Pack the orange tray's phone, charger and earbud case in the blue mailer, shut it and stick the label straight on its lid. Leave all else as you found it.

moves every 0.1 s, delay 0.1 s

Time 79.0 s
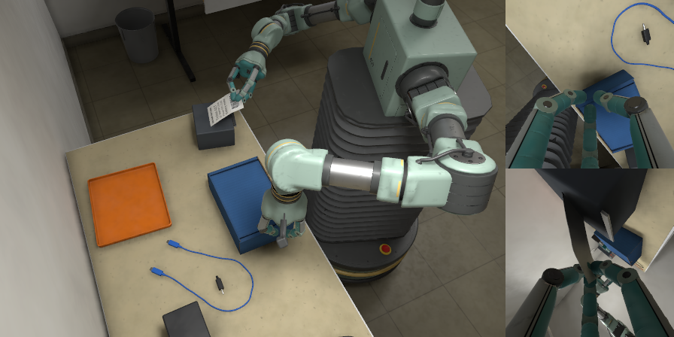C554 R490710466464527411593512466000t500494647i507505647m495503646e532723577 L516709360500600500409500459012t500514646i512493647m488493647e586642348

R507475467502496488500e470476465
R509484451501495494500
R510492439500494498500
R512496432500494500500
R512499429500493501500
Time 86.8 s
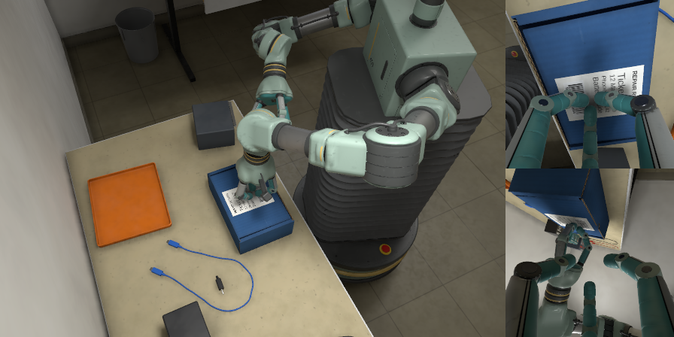C554 R514706425497544410598482488044t500470647i526515647m474515647e516715538 L502726395497600499428497430021t500520644i515492643m485492643e560642360

Li504497502m495497502
Lt500504500m496497502
Lt500505500i503497502
L501500500t500505500i505497501m494497501
L501492501t500502501i506497502m494496502
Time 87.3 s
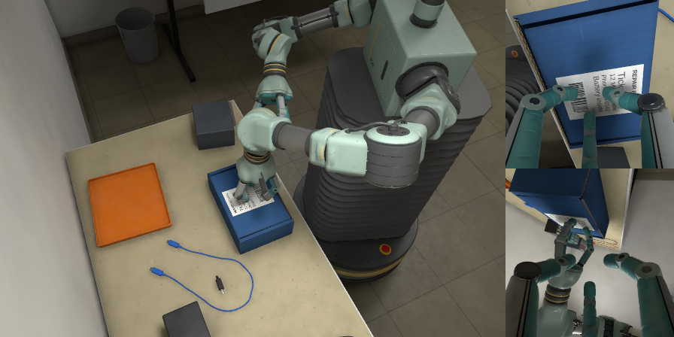C554 R514706425497544410598482488044t500470647i526515647m474515647e516715538 L502726395497600499428497430039t500529646i523486646m477486646e560642360

L502481500t500500501i506496501m493496501
L506468494i504498501m496498501
L512459485i499500500m501501500
L520460472i498502499m503502499
R502498501 L528466460e541496479
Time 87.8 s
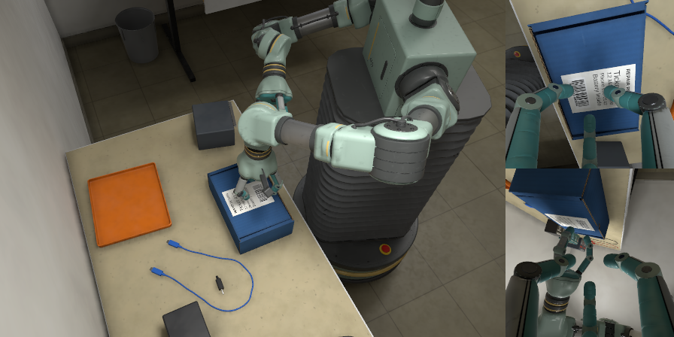C554 R514706425497544410598481488044t500470647i526515647m474515647e516715538 L503719393497600499428497430048t500530646i528483647m471483647e563639360

L533472451e546503475
L535476447e547507475
L534478448e546508478
L532479452e542508482
L528482460
